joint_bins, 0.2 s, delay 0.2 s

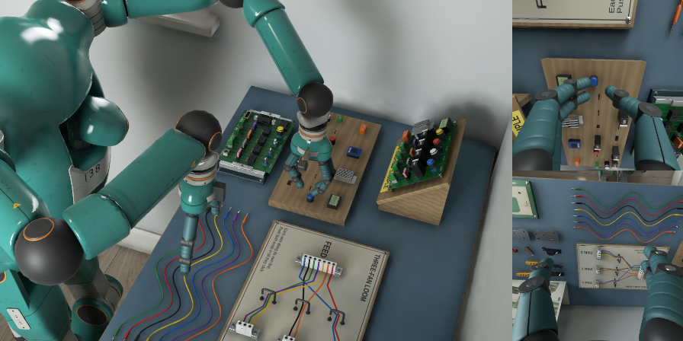R joints 93 66 -66 113 103 -95 -22, 401 -180 260, 0 0 -100, 0 100 0, 126, tips 0 -75 146, 12 74 147, -12 74 147. L joints 96 50 -106 79 104 -60 36, 538 214 60, 3 -1 -100, -99 13 -4, 21, tips 0 19 145, 12 -18 147, -12 -19 146. Torso joints 486. Base. Camera 691 -1154 1357, -14 72 -68, 97 24 5

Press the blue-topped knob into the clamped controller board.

128 128 128 128 128 128 128 255 128 128 128 128 128 128 128 128 128 127 128 129 128 128 129 127 42 128 128 128 128 128 128 128 128 128 128 128 128 128
